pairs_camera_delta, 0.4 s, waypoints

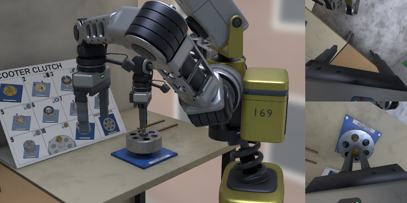R -33 75 1511, 2 96 28, -14 28 -95, 21. L -138 43 1016, 1 96 28, -27 27 -92, 110. Base. Camera 618, -1 -96 -28

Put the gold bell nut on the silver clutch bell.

R: position x=+0 y=+9 z=+3 rotation rx=+0.0 ry=-0.5 rz=-0.2 grip=-21 | L: position x=+0 y=+0 z=+0 | base forward=+0 left=+0 turn_left=+0.0
